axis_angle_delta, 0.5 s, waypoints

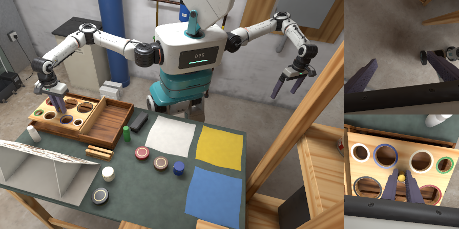R 42 -672 88, 0 0 -100, -58 -81 0, 19. L 341 452 152, 0 0 -100, 0 -100 0, 128. Base. Camera 930 -493 898, -62 30 -73, 37 93 7

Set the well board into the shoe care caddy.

right position: 0.1 0.0 -2.2; rotation: -0.23 -0.88 0.40 0.1; gripper: 0.0
left position: 0.0 0.0 0.0
base: 0.0 0.0 0.0
